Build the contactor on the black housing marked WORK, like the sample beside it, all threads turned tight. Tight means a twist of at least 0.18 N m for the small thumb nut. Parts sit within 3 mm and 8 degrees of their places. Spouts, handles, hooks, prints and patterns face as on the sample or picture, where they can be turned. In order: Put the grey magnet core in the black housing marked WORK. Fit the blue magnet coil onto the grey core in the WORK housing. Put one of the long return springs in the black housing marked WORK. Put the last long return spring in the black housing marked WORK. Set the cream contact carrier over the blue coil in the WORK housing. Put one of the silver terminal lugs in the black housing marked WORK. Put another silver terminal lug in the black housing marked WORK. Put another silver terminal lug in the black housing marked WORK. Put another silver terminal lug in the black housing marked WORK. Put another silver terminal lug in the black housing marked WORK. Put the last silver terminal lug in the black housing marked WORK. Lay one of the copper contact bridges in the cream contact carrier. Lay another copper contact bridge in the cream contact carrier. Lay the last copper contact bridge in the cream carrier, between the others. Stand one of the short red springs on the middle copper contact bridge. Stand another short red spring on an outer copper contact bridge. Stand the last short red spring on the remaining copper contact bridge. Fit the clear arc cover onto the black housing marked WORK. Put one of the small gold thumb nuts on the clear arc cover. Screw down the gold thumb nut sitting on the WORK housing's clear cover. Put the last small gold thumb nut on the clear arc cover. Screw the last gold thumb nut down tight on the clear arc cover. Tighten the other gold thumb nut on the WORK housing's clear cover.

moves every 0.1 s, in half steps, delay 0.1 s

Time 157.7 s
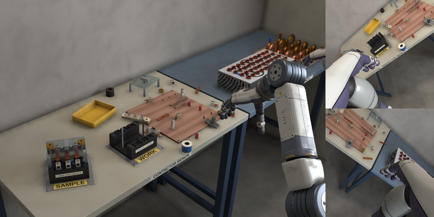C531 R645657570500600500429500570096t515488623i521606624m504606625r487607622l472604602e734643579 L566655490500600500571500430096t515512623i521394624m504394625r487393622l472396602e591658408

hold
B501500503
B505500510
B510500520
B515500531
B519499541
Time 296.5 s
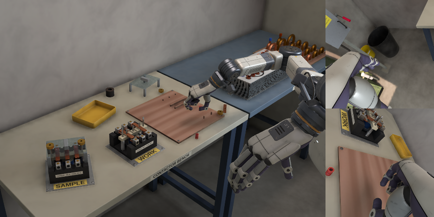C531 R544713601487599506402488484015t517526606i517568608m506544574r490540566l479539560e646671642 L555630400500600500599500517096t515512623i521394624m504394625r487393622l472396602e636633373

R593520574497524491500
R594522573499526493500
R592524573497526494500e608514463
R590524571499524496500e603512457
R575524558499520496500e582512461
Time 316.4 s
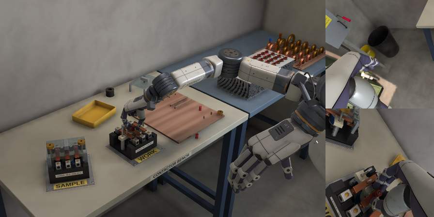C531 R480706556496600506403494525018t515530625i524563625m506564625r490542563l479539557e571658600 L555630400500600500599500517096t515512623i521394624m504394625r487393622l472396602e636633373

R503456500500502500500t500497500i500503500m500502500r499500502
R508428500500504500500
R524420505500508500500r500499501
R559448516499514501500r500499501e526472536
R591490523499520501500
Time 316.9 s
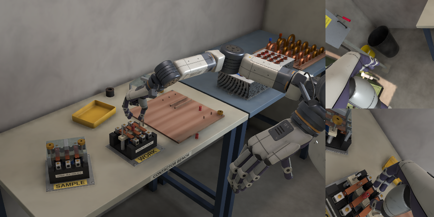C531 R483692556496600506404494528023t515528625i524566625m506566625r490541565l478539559e571654600 L555630400500600500599500517096t515512623i521394624m504394625r487393622l472396602e636633373

R607522531499524501500
R608536529497524500500
R607544528497524500500
R605546527497524500500e544512549
R605550527497524500500
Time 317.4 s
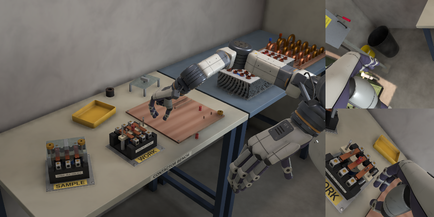C531 R507698563495600505411493546023t515528625i524566625m506566625r490540566l478539559e582655614 L555630400500600500599500517096t515512623i521394624m504394625r487393622l472396602e636633373

R604552528499526499500
R603554526499526499500
R598556525499524499500
R596558525497522500500
R586554523497522500500
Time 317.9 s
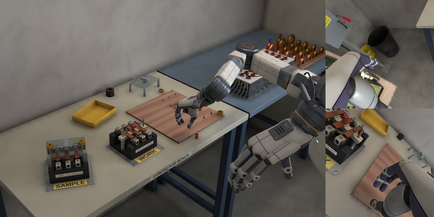C531 R532710569495600505422494563023t515528625i524566625m506566625r490540566l478539559e591660624 L555630400500600500599500517096t515512623i521394624m504394625r487393622l472396602e636633373

R563542517499516499500
R537530509499510499500
R516518502
hold
R500500500501502499500
